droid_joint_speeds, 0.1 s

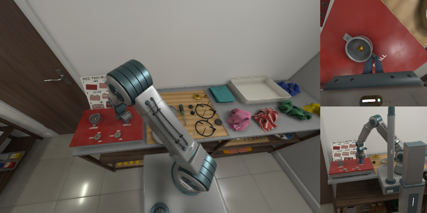R joints -50 39 -7 105 8 36 83, 422 353 91, 0 1 -100, -70 -71 0, 8. Torso joints 553. Base. Camera 0 143 759, 63 -6 -78, -9 -100 0

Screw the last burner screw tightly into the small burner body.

[0.38, -0.04, 0.48, 0.05, -0.53, -0.03, -1.49, 0.79, 0.000, 0.000, 0.000, 0.00]
